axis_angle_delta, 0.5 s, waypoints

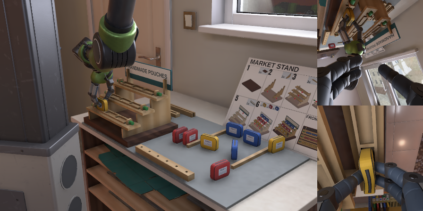R 597 110 978, 12 16 -98, -79 62 1, 8, tips 0 -14 146, 12 12 147, -12 11 147. L 628 305 1174, 11 -92 -38, 91 -6 41, 25, tips 0 22 146, 12 -20 147, -12 -20 147. Base. Camera -649 -429 1419, 92 22 -33, 23 -97 -3

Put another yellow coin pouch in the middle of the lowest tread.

right position: 0.0 0.0 0.0; gripper: 2.1; thumb: 0.0 -0.6 0.0; index: 0.0 0.6 0.0; middle: 0.0 0.7 0.0
left position: 0.0 0.1 0.0; gripper: 2.5; thumb: 0.0 0.0 0.0; index: 0.0 0.0 0.0; middle: 0.0 0.0 0.0
base: 0.0 0.0 0.0
